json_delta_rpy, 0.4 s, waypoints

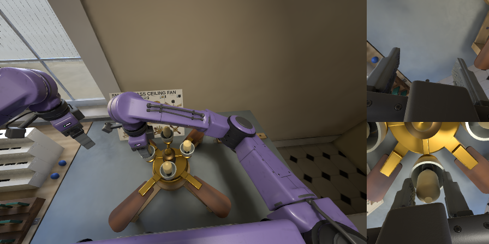R 378 117 253, 0 0 -100, -99 -12 0, 44. L 410 330 310, 0 0 -100, -70 -72 0, 81. Base. Camera 128 -6 676, 66 -6 -75, -9 -100 0

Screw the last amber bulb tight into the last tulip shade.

{"right": {"position": {"x": 0.1, "y": -0.7, "z": 0.2}, "rotation": {"roll": -0.1, "pitch": -0.1, "yaw": 8.9}, "grip": 0.24}, "left": {"position": {"x": 0.2, "y": -0.2, "z": 0.3}}, "base": {"forward": 0.2, "left": 0.0, "turn_left": 0.0}}
